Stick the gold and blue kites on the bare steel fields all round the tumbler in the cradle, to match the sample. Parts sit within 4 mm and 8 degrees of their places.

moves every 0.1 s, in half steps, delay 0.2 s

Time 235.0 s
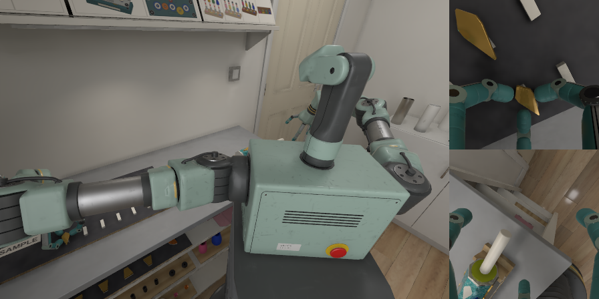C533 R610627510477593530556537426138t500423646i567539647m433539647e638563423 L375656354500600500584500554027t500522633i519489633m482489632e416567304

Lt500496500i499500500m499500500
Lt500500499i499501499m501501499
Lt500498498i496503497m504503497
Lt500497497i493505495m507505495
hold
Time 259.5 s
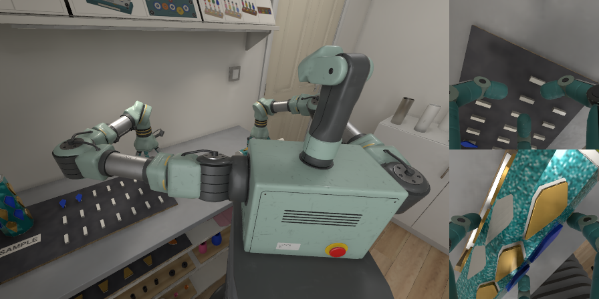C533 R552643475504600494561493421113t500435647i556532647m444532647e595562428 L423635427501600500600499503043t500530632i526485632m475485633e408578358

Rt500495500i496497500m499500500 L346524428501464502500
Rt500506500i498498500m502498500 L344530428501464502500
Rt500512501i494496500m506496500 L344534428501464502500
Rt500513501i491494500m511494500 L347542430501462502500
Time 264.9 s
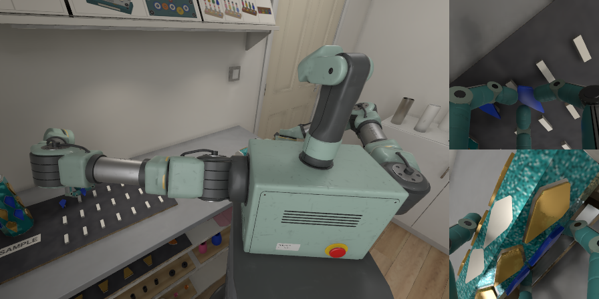C533 R552647475461576552546565440107t500433648i550531649m450531649e634567425 L367648401500600500588500548019t500521634i514491632m487492632e407573344

R520468477498500499500i509506497m491507496 L650446559500540500500
R536440481495500497500i503502499m497504498 L656454559500540500500
R555418489492500494500i498499500m502500500 L656460559500540500500
R584414516489500491500i496498501m504498501 L659466560500540500500
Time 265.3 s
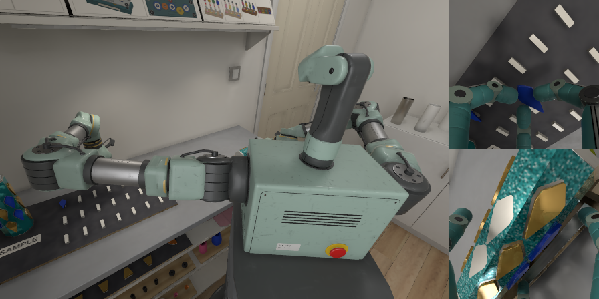C533 R553645474461576552546565440142t500423647i570540646m430539646e636565425 L389638411500600500596500528020t500521634i515492633m487492632e407572342

R607422543486500490500e543426462 L657470561499538498500
R623440567484500488500t500501500e542454466 L659472562499538498500
R629456582484500488500 L659474562499538498500
R630470590482500489500 L659476562500540500500
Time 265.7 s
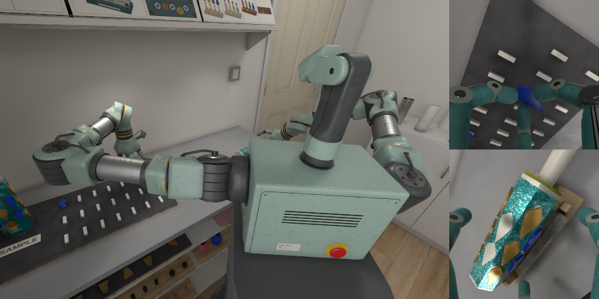C533 R565633475464580548549559436140t500422647i568539646m433539646e642552419 L414632421499600500600501506020t500521634i515492633m487492632e407575351

R629480594484498490500 L659478562500540500500
R628488597484498490500 L659480562502540499500e547522632
R625492596484498488500 L659482560502538499500e558518635
R615496588484498490500 L652486558500536500500
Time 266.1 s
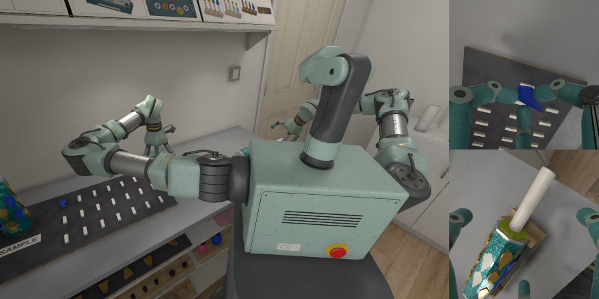C533 R586627490470587540552550431138t500423647i567539646m433539646e648552417 L439629432499600500599501484020t500521634i515492633m487492632e411582369

R604496579486498490500 L644488554499536498500t500491494i497506497m500505499
R576498558 L642490555499536498500
R546496534496500495500 L647490556500536500500
L654490560502538499500
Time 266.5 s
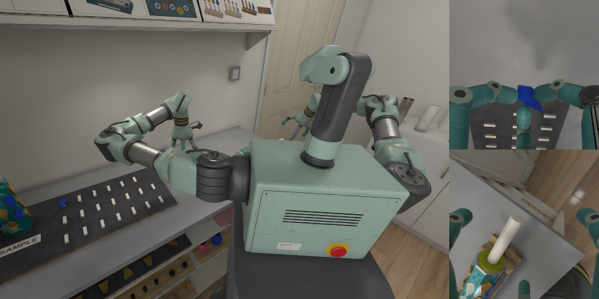C533 R605627505475592531556540427138t500423647i567539646m433539646e643559421 L464627442499600500593500464020t500521634i515492633m487492632e420584389

R508496500 L659492560502538499500m502505497
L659494560502540499500e625500608
L661496562500540500500
L659498562500540500500
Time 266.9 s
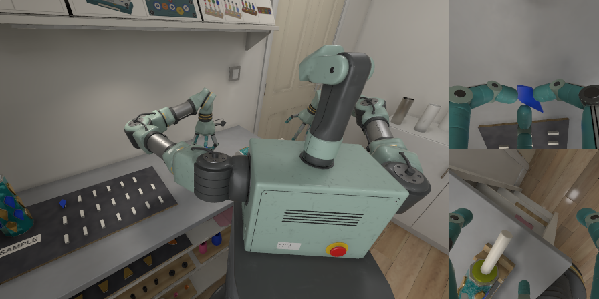C533 R611627510477593529557537426138t500423647i567539646m433539646e638562423 L488626452500600500584500445020t500521633i515491633m486493633e435583409

L659502562502538499500
L659506560502538499500e653496568
L659510560502540499500
L647518556502538499500
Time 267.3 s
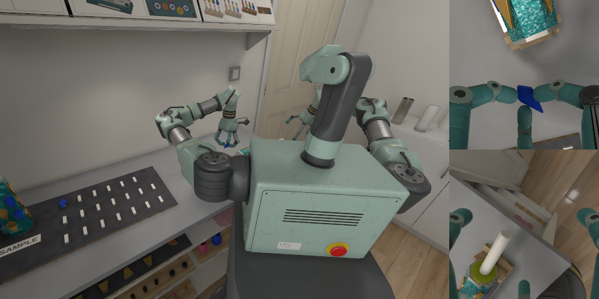C533 R611627510477593530557537426138t500423647i567539646m433539646e638562423 L514626463499600499570500428020t500521633i515491633m486493633e457582424

L625526548502534499500
L590526533502524499500
L550516518
L519506507501506498500
